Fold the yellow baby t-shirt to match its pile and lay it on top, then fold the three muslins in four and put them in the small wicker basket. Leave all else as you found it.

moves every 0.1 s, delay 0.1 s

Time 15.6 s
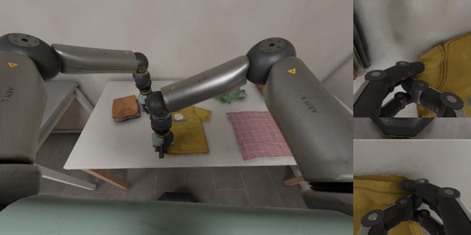C553 R487642312496600500400496491000t500505638i523493640m500514648r477495640e555537316 L464639369504600501599496509000t500495637i523507640m500484649r477505640e417535317

L500488499500500498500r500503499
R501499499r500497499 L501497499i500501500m500528488
Rt500516488i500499499 Lt500485490i500501500
Ri500499499m500474488 Lr500502499
Rt500517488r500497498 Lt500485489i500501500m500529487r500502499
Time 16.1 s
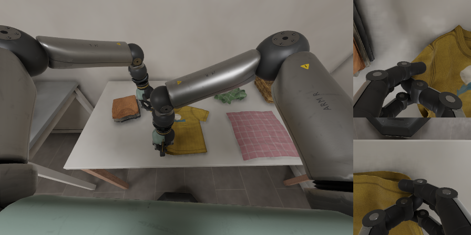C553 R487638312493600500401493491000t500505639i523492639m500514649r477493640e558534316 L464632369507600501599493509000t500494638i523508639m500484650r477508640e414531315

Lt500485489i500501500m500530487
Rr500498499 Lr500502499
Ri500499500m500473488 Lt500485489i500501500
Li500501500r500502500
Rt500517487m500472488r500499500 Lt500484489m500531487
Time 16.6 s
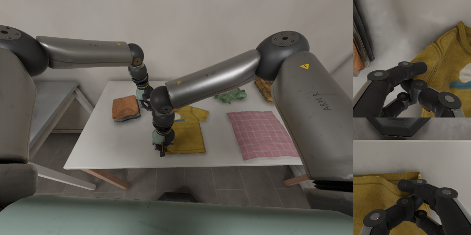C553 R487638312493600500401493491000t500506639i523491639m500515649r477491639e558534316 L464632369507600501599493509000t500494638i523510639m500483650r477509639e414531315

Ri500499500 Li500501500r500502500
Ri500499500m500471488 Lt500483488i500502500m500533486r500502499
Rt500516488i500498500r500498500 Lt500482487r500502499
Rm500471487 Li500503499m500534485r500502499
Rt500517488i500498500m500469487r500497500 Lt500481486m500535485r500502500
